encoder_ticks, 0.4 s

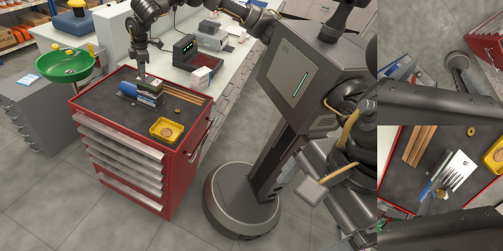R joints 113 18 -128 65 -71 32 123, 647 -273 1047, 0 0 -100, -20 98 0, 34. L joints -13 141 19 99 -78 48 119, 420 478 1255, 0 0 -100, 0 -100 0, 110. Torso joints 753. Camera 664 565 1576, -22 -66 -72, -97 21 10
3336,2254,596,2790,1235,2416,3453,34,1899,3650,2266,3177,1155,2594,3407,110,753

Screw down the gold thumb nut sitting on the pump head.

3361,2242,531,2813,1298,2453,2860,34,1899,3651,2266,3177,1155,2595,3407,110,753
